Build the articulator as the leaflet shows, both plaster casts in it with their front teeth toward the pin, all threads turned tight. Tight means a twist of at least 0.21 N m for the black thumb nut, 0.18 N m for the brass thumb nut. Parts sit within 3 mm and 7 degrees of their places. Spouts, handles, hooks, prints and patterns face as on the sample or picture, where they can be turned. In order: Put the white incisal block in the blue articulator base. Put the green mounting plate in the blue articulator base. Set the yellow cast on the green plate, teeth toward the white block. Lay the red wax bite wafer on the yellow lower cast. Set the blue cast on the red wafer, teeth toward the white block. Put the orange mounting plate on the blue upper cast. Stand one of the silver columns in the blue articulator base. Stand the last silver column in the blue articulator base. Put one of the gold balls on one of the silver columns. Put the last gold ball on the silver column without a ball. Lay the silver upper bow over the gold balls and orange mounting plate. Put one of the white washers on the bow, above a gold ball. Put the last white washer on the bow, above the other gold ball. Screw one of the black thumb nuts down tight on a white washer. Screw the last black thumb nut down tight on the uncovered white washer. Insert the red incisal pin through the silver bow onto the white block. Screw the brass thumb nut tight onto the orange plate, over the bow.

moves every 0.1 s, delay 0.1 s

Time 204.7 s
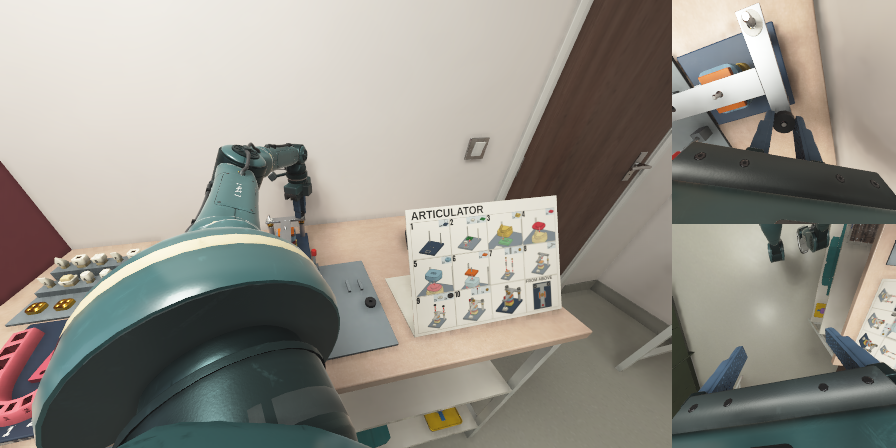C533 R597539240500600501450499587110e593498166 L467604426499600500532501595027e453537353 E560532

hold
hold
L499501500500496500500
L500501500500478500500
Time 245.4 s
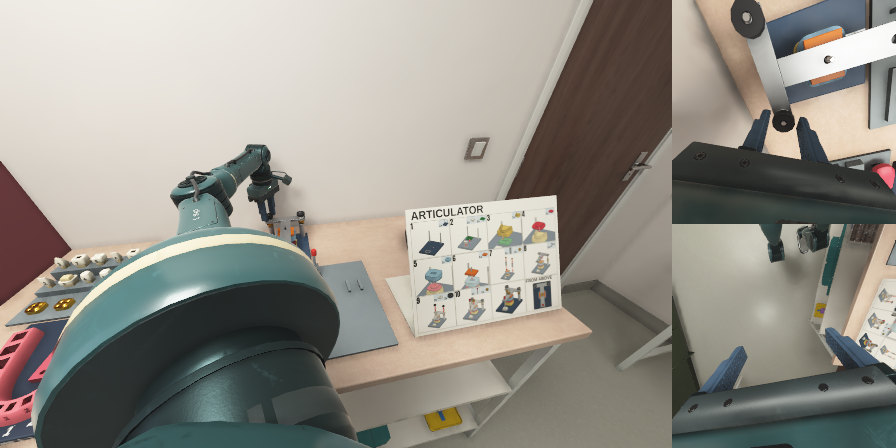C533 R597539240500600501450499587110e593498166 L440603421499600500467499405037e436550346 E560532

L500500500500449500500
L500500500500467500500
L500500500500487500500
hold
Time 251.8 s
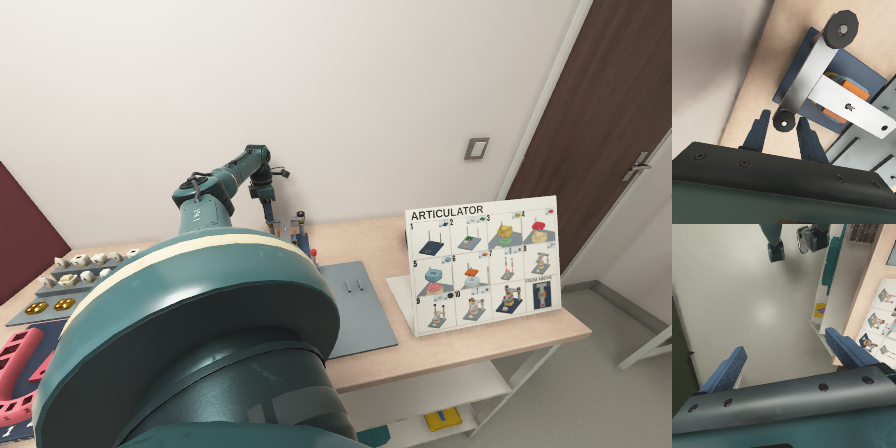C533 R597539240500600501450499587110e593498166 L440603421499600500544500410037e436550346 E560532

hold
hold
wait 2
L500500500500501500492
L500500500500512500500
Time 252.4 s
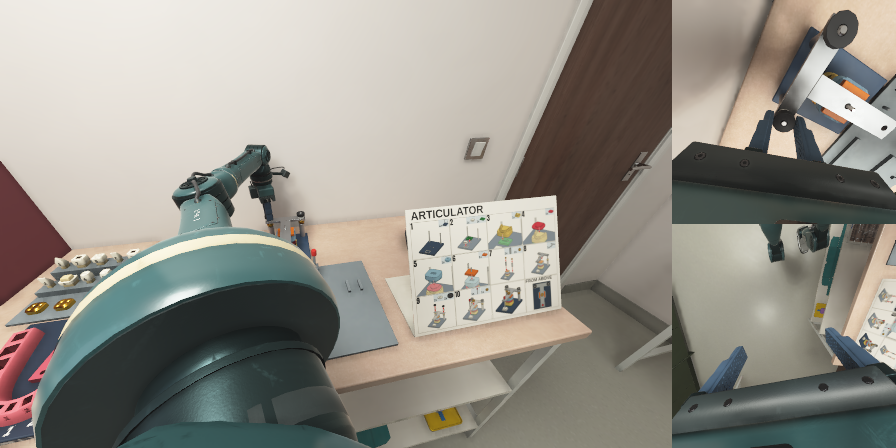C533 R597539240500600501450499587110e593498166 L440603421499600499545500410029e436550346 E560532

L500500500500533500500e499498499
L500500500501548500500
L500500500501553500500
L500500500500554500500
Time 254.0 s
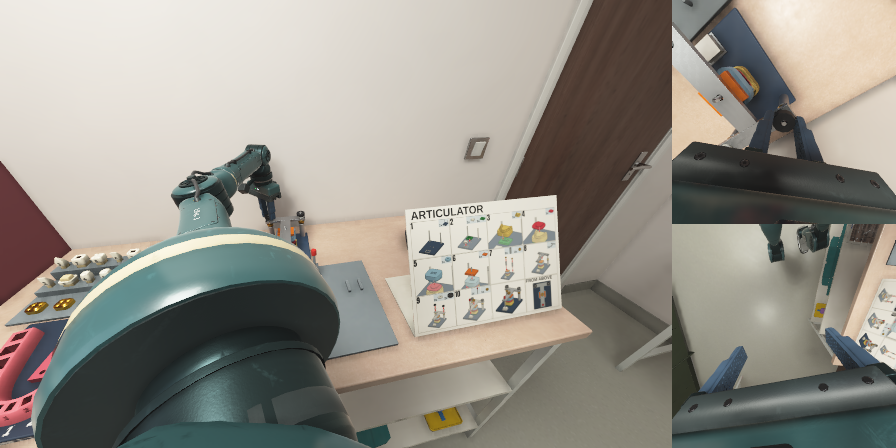C533 R597539240500600501450499587110e593498166 L440603421499600500425500566028e436550346 E560532

L500500500500555500500e499498500
L500500500500555500500
L500500500500554500500
L500500500500543500500
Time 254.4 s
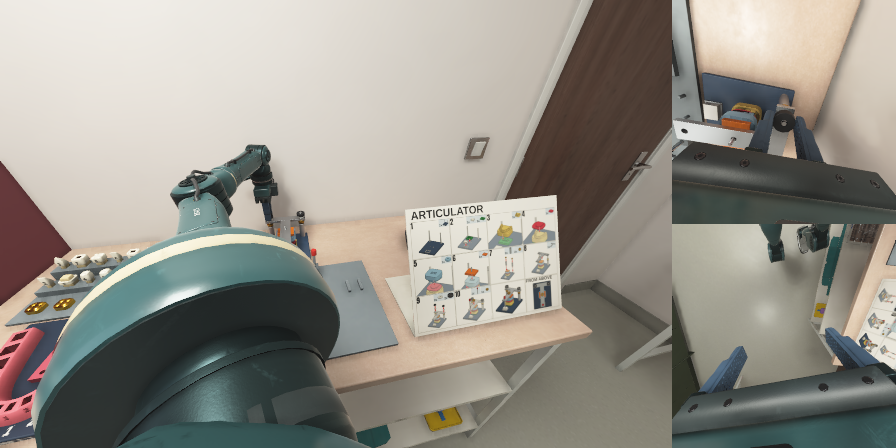C533 R597539240500600501450499587110e593498166 L440603421499600500494500600028e436549346 E560532

L500500500500522500500
hold
hold
L500500500500500500510
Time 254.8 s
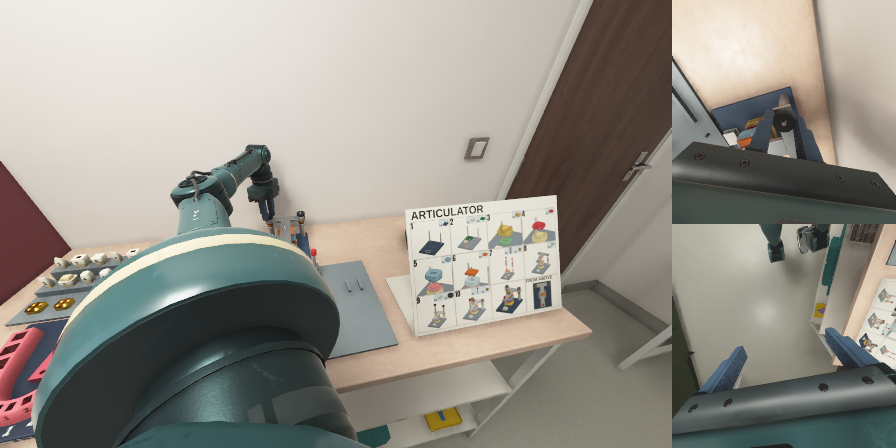C533 R597539240500600501450499587110e593498166 L440603421499600500532500595028e436550346 E560532

L500500500500500500509
hold
hold
L500500500500496500500
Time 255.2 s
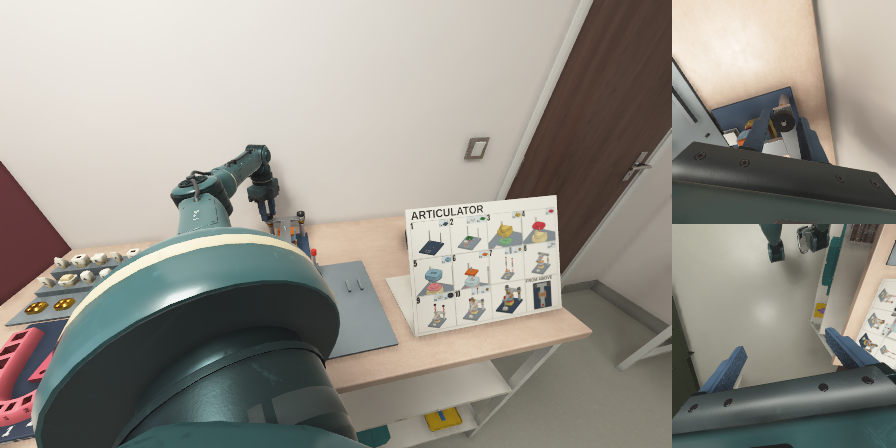C533 R597539240500600501450499587110e593498166 L440603421499600500533500595037e436550346 E560532

L500500500500478500500
L500500500500458500500
L500500500500448500500
L500500500500446500500
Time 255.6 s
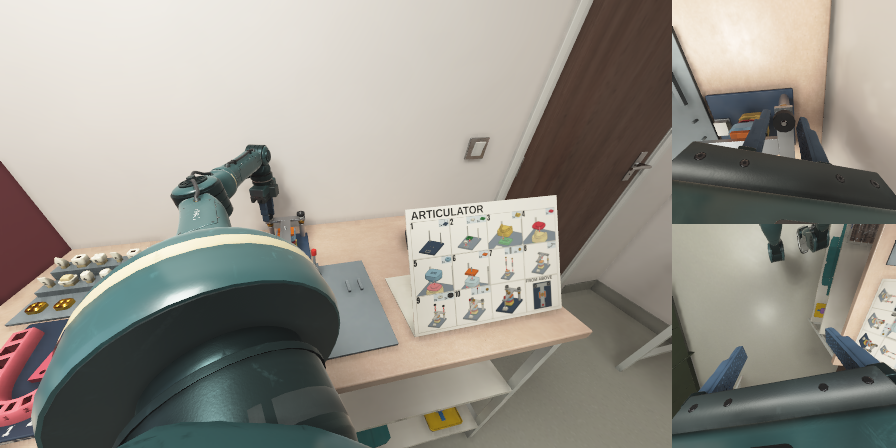C533 R597539240500600501450499587110e593498166 L440603421499600500503500600037e436550346 E560532

L500500500500445500500e500498501
L500500500500445500500
L500500500500445500500
L500500500500446500500
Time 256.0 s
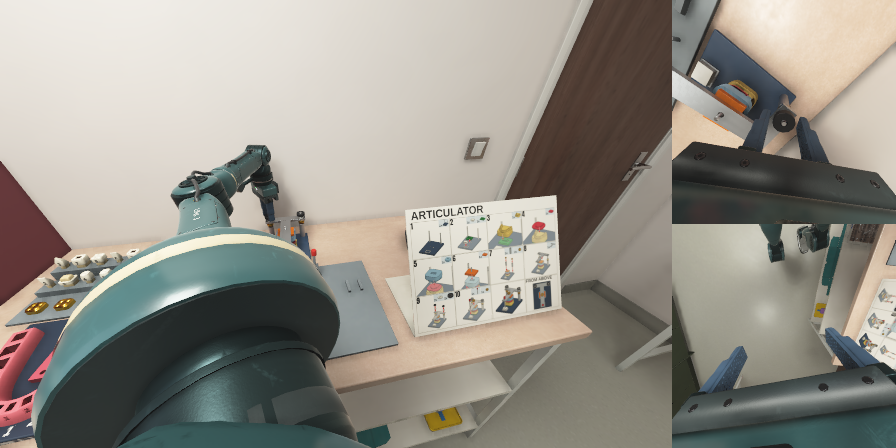C533 R597539240500600501450499587110e593498166 L440603421499600500431499573037e436550346 E560532

L500500500500446500500
L500500500500446500500
L500500500500445500500e499498499
L500500500500446500500
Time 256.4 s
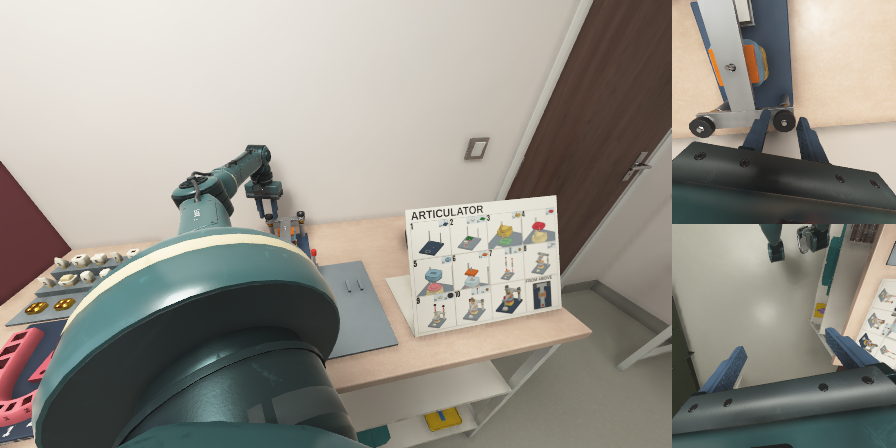C533 R597539240500600501450499587110e593498166 L440603421499600500400499503037e436550346 E560532

L500500500500446500500
L500500500500445500500
L500500500500445500500
L500500500500445500500
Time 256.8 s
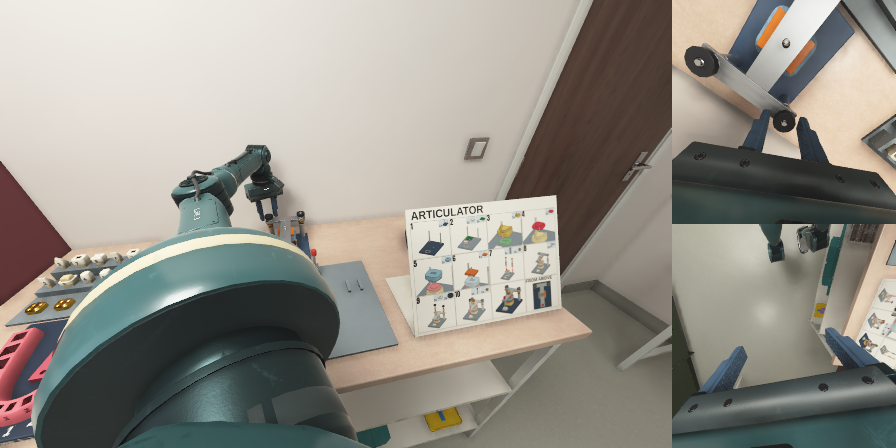C533 R597539240500600501450499587110e593498166 L440603421499600500427499432037e436550346 E560532

L500500500500445500500
L500500500500445500500
L500500500500446500500
L500500500500449500500e499499499
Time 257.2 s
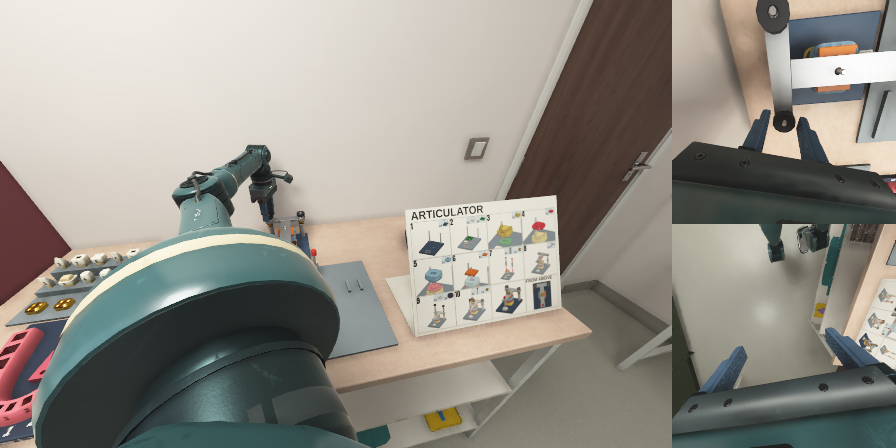C533 R597539240500600501450499587110e593498166 L440603421499600499497499400037e437550346 E560532

L500500500500468500500
L500500500500488500500
hold
hold
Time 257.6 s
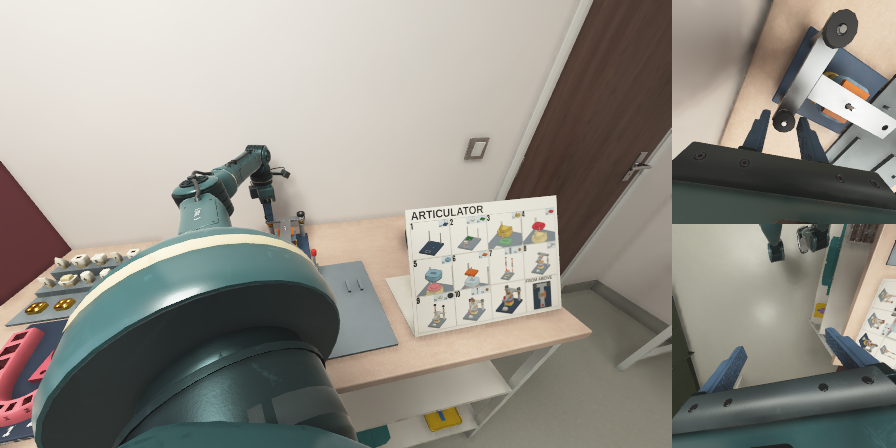C533 R597539240500600501450499587110e593498166 L440603421499600499544500410037e436550346 E560532

L500500500500500500485
hold
hold
hold
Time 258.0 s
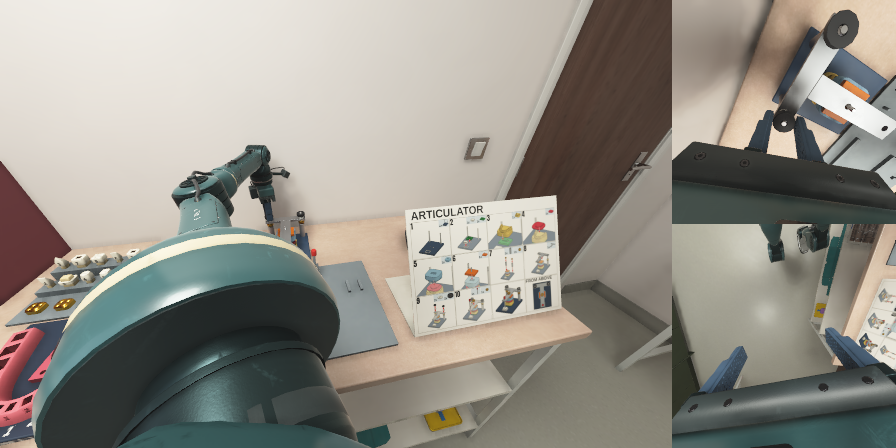C533 R597539240500600501450499587110e593498166 L440603421499600499545500410029e436550346 E560532

L500500500500504500500
L500500500501519500492
L500500500501535500500
L500500500500543500500
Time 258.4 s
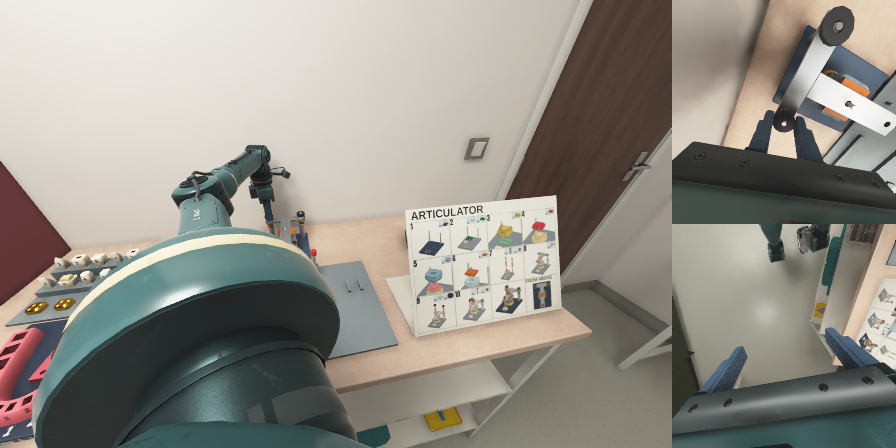C533 R597539240500600501450499587110e593498166 L440603421499600500535500406029e436550346 E560532

L500500500500543500500
L500500500500533500500
L500500500500522500500
L500500500500517500500
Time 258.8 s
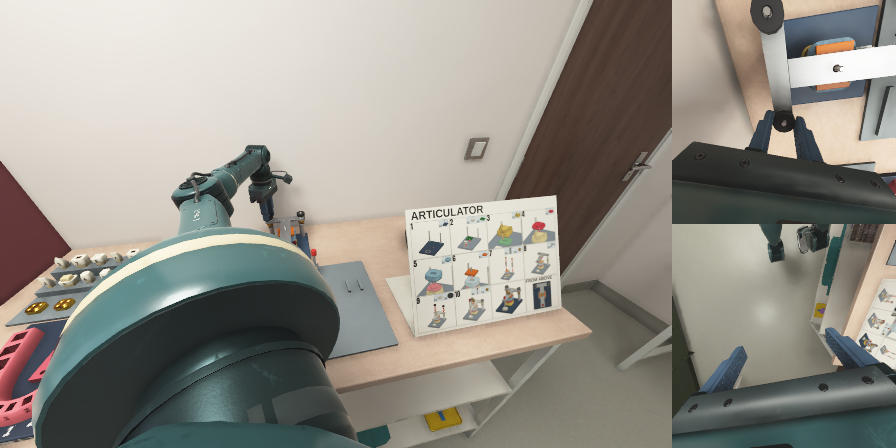C533 R597539240500600501450499587110e593498166 L440603421500600500479500402028e436550346 E560532

L500500500500515500500
L500500500500515500500
L500500500500517500500
L500500500500527500500
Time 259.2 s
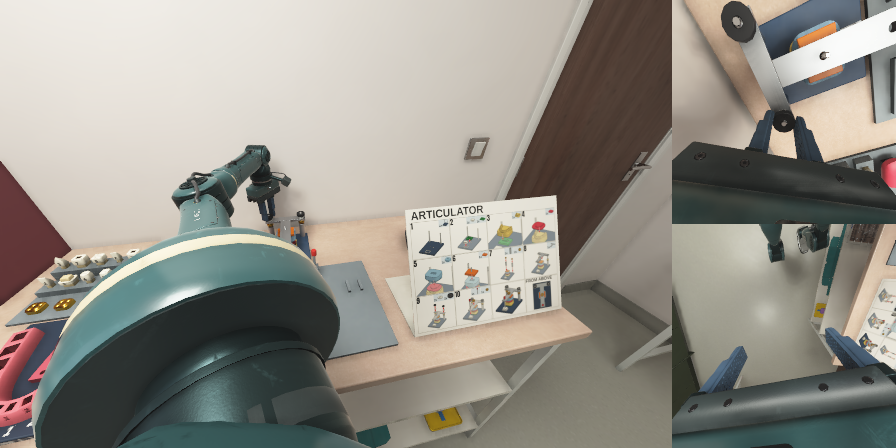C533 R597539240500600501450499587110e593498166 L440603421499600500457499410028e436550346 E560532

L500500500500538500500e499497499
L500500500500543500500
L500500500500543500500
L500500500500533500500
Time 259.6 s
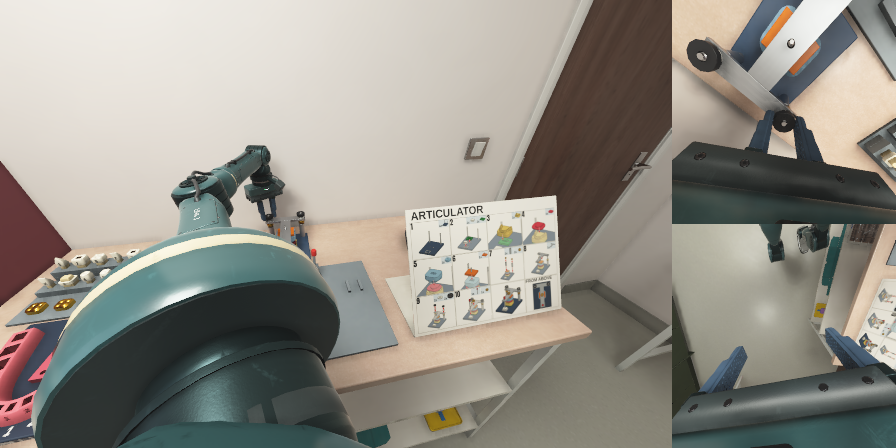C533 R597539240500600501450499587110e593498166 L440603421499600500420499441028e436550346 E560532

L500500500500522500500
L500500500500516500500
L500500500500515500500
L500500500500515500500
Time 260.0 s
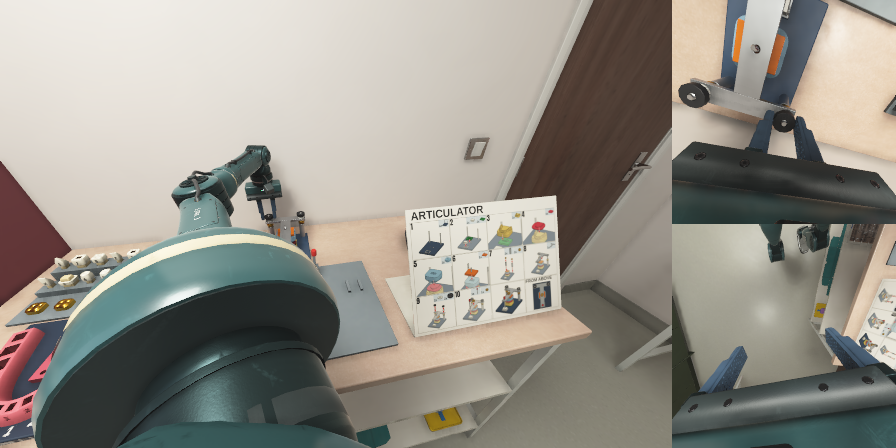C533 R597539240500600501450499587110e593498166 L440603421499600499403499475028e436550346 E560532

L500500500500517500500
L500500500500527500500
L500500500500538500500
L500500500500544500500
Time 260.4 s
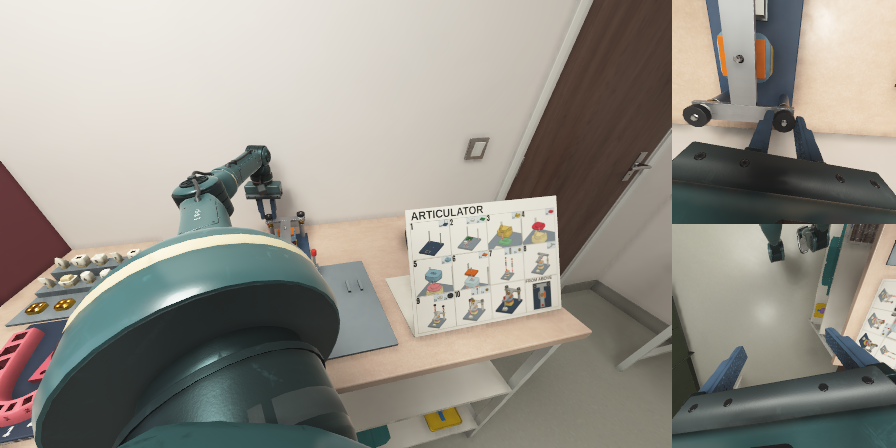C533 R597539240500600501450499587110e593498166 L440603421499600500400499503028e436550346 E560532

L500500500500543500500
L500500500500534500500
L500500500500522500500
L500500500500516500500
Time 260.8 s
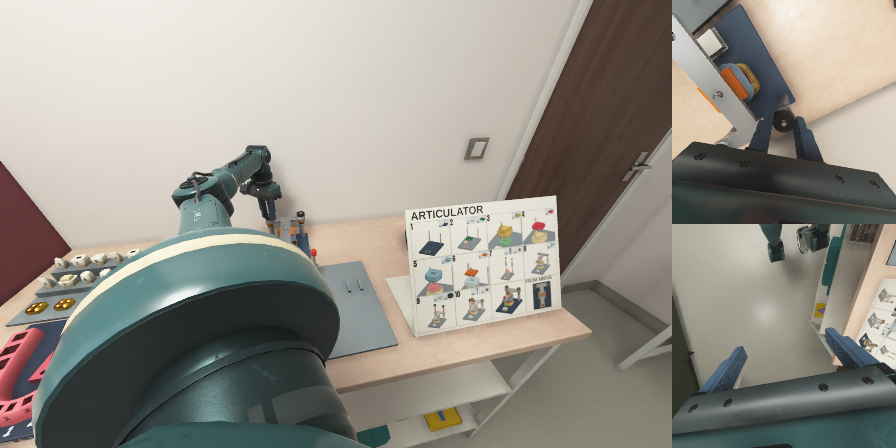C533 R597539240500600501450499587110e593498166 L440603421499600500418499557028e436550346 E560532

L500500500500515500500
L500500500500515500500
L500500500500517500500e498496499
L500500500500527499500
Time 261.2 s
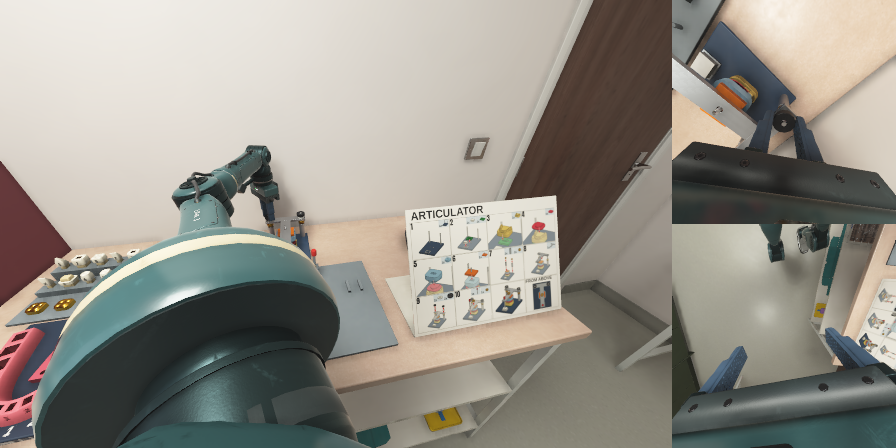C533 R597539240500600501450499587110e593498166 L440603421499600500433500574028e436550346 E560532

L500500500500538500500
L500500500500543500500
L500500500500545500500
L500500500500546500500
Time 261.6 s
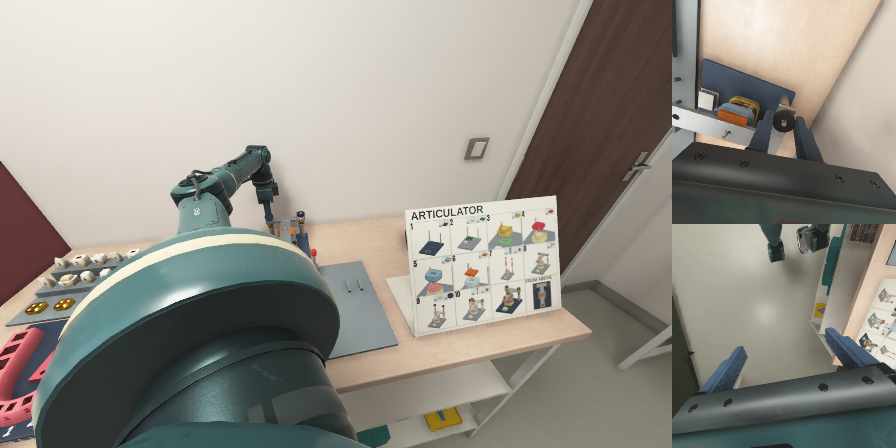C533 R597539240500600501450499587110e593498166 L440603421499600500476500597028e436549346 E560532

L500500500500542500500
L500500500500527500500
hold
L500500500500502500500
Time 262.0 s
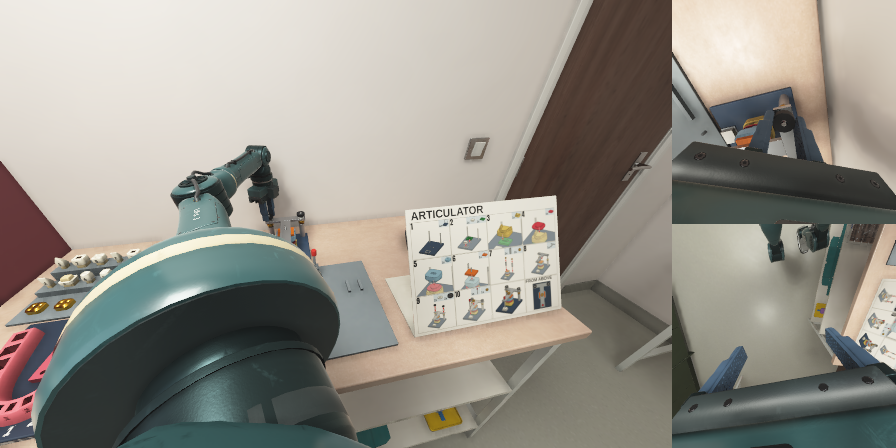C533 R597539240500600501450499587110e593498166 L440603421499600500528500596028e436550346 E560532

hold
L500500500500500500510
L500500500500500500509
hold
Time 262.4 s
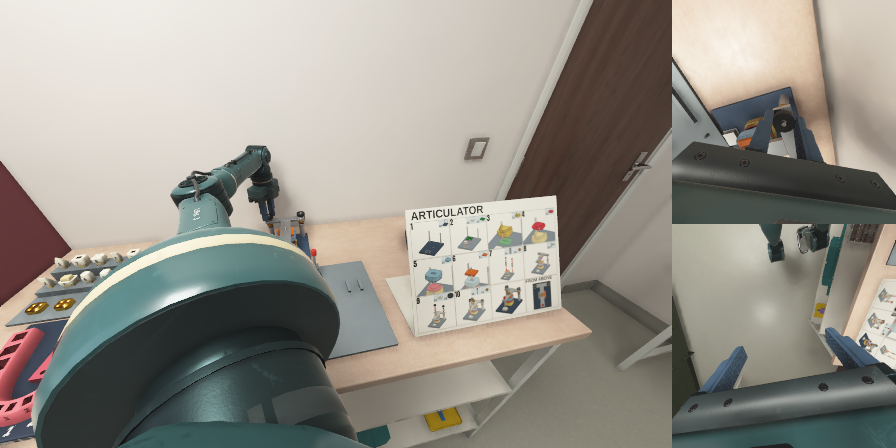C533 R597539240500600501450499587110e593498166 L440603421499600500532500595033e436550346 E560532

hold
L500500500500496500500
L500500500500478500500
L500500500500458500500
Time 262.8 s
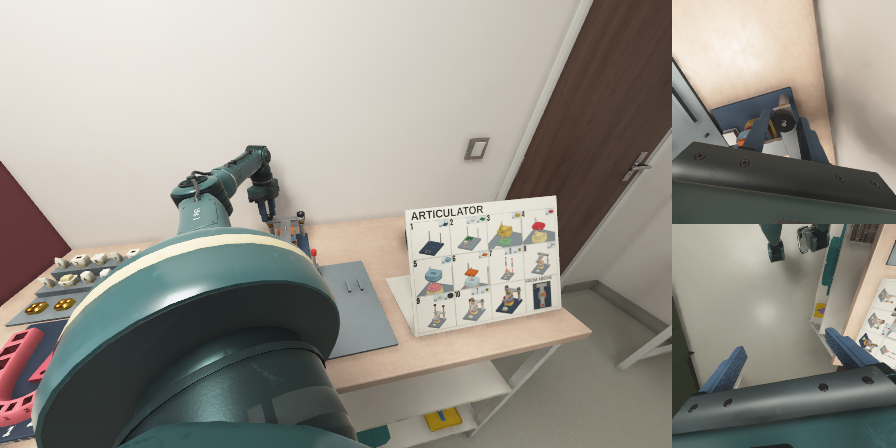C533 R597539240500600501450499587110e593498166 L440603421499600500531500595037e436550346 E560532

L500500500500448500500
L500500500500446500500
L500500500500446500500
L500500500500446500500
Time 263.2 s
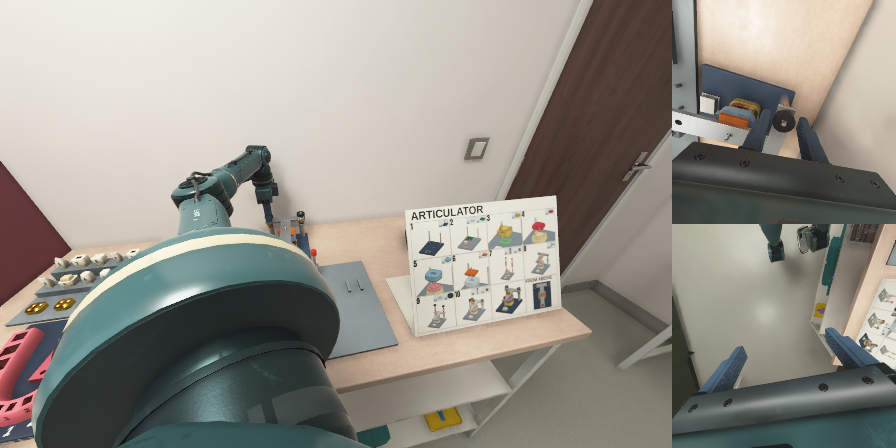C533 R597539240500600501450499587110e593498166 L440603421499600500464500593037e436550346 E560532

L500500500500446500500e499497500
L500500500500445500500
L500500500500446500500
L500500500500445500500
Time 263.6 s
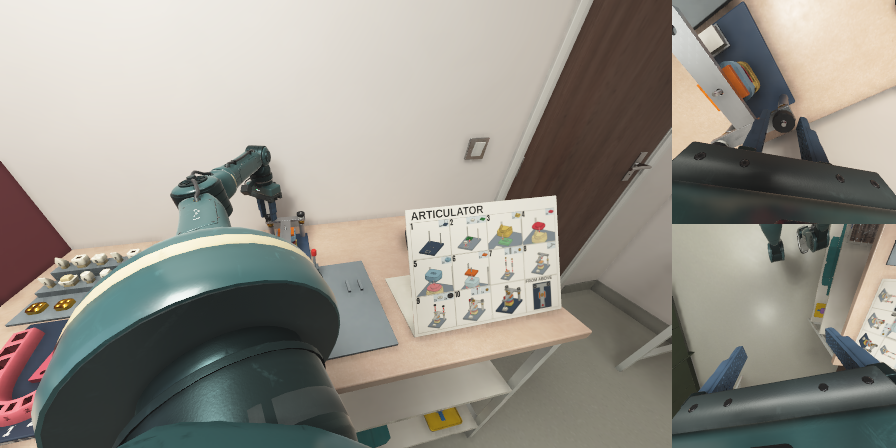C533 R597539240500600501450499587110e593498166 L440603421499600500409499541037e436550346 E560532

L500500500500445500500
L500500500500445500500
L500500500500446500500
L500500500500446500500
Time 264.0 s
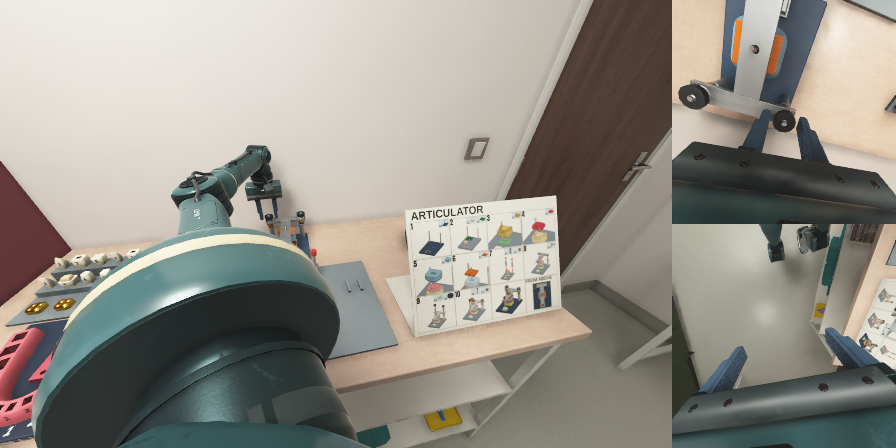C533 R597539240500600501450499587110e593498166 L440603421499600500406499465037e436550346 E560532

L500500500500446500500
L500500500500449500500
L500500500500467500500
Le498498499
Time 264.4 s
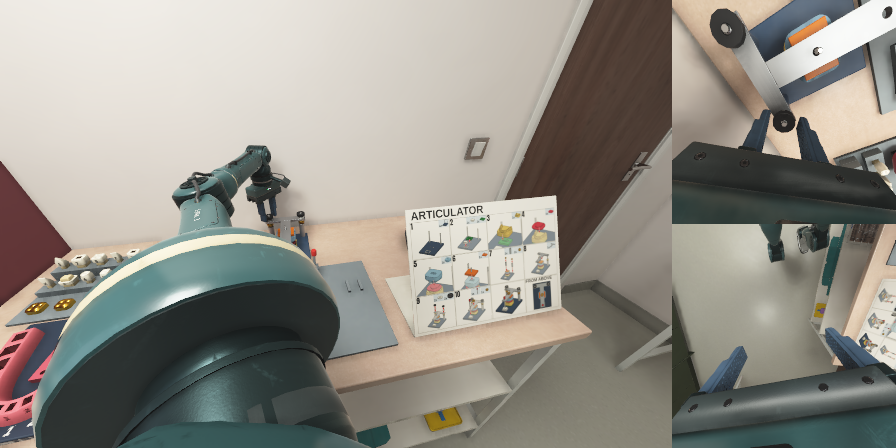C533 R597539240500600501450499587110e593498166 L440603421499600500458499409037e437550346 E560532

hold
hold
L500500500500500500485
L500500500
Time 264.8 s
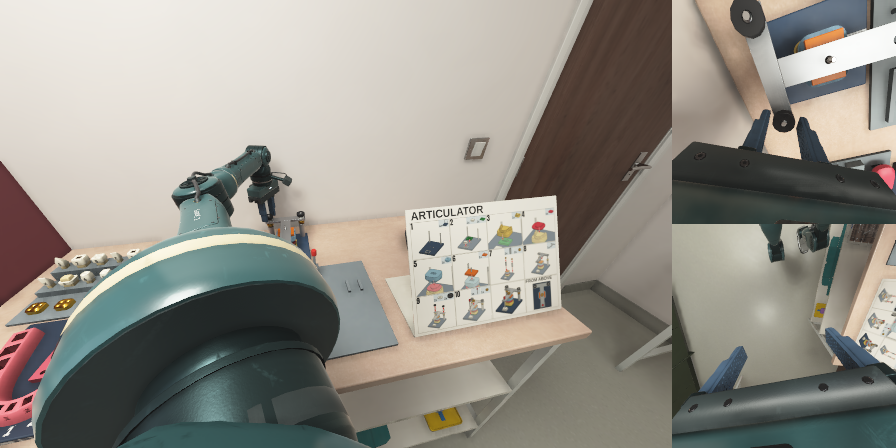C533 R597539240500600501450499587110e593498166 L440603421499600500468499405037e436550346 E560532

hold
hold
L500500500500503500500
L500500500500518500492
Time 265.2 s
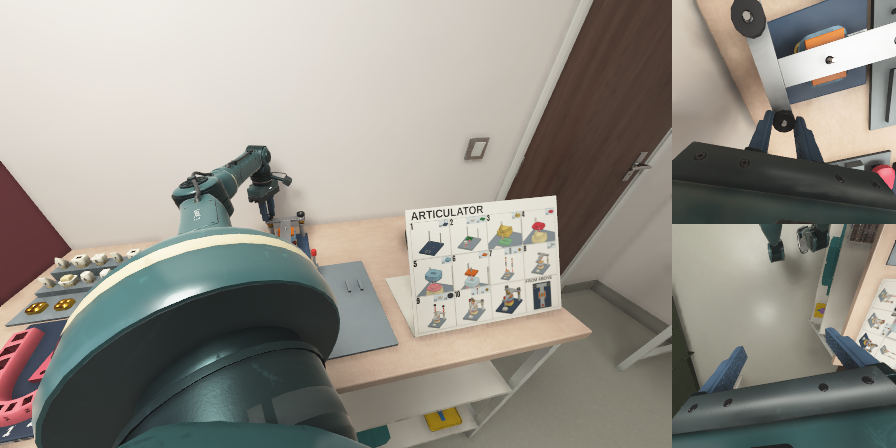C533 R597539240500600501450499587110e593498166 L440603421499600500468499405029e436550346 E560532

L500500500500534499500
L500500500500542499500
L500500500500543500500
L500500500501543500500
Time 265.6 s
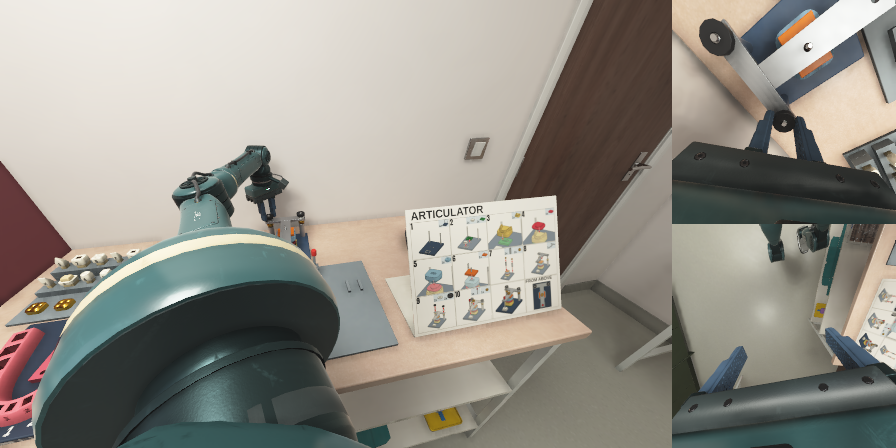C533 R597539240500600501450499587110e593498166 L440603421499600499434499425028e436550346 E560532

L500500500500544500500e499498499
L500500500500544500500
L500500500500542500500
L500500500500531500500
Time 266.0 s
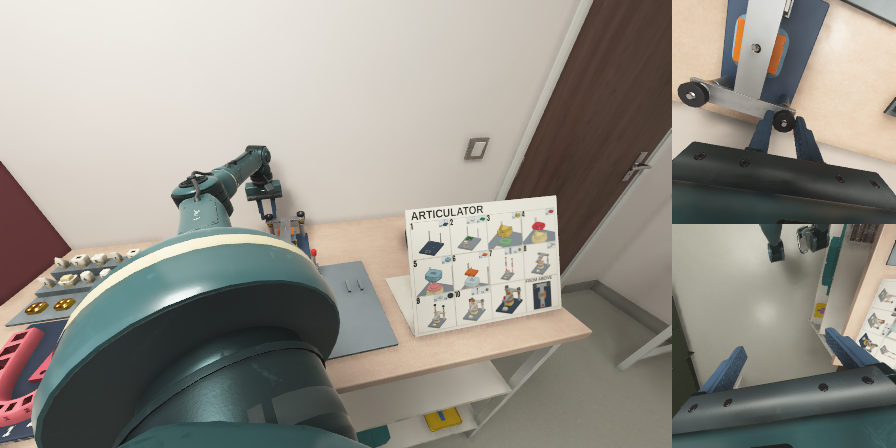C533 R597539240500600501450499587110e593498166 L440603421499600500404499471028e436550346 E560532

L500500500500521500500
L500500500500516500500
L500500500500515500500
L500500500500499500500
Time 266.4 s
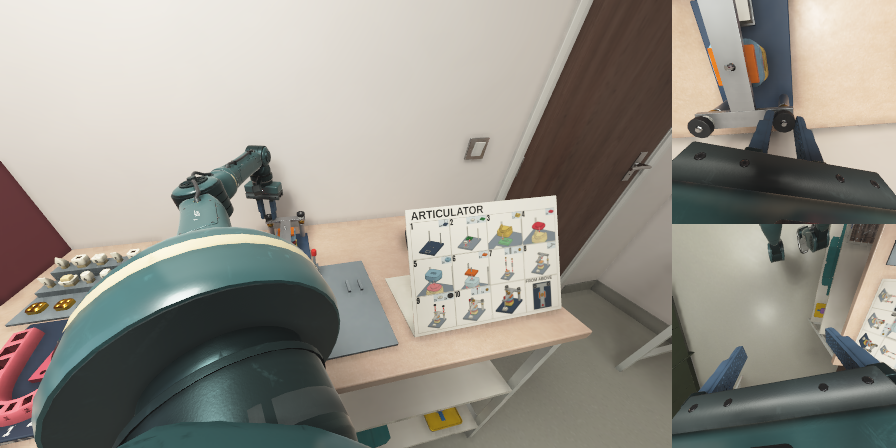C533 R597539240500600501450499587110e593498166 L440603421499600500401499515028e436550346 E560532

hold
hold
hold
L500500500500500500500
L500500500500500500490
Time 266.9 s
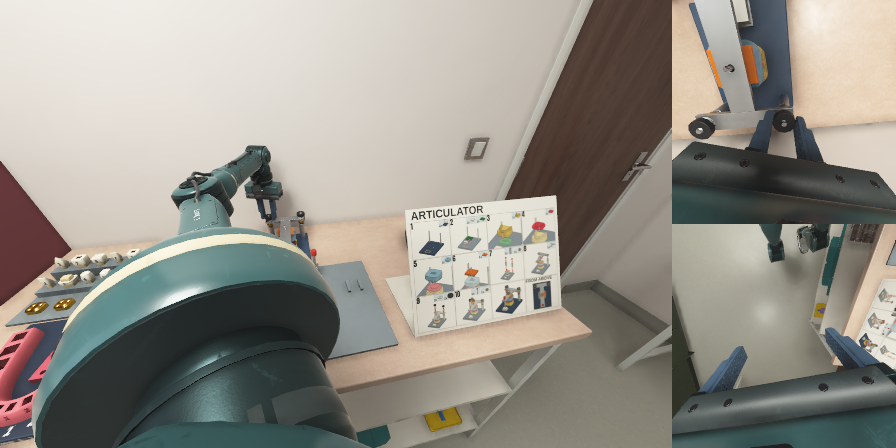C533 R597539240500600501450499587110e593498166 L440603421499600500401499514028e436550346 E560532

L500500500500502500500
L500501500500506500500
L500501500500506500500
hold
hold
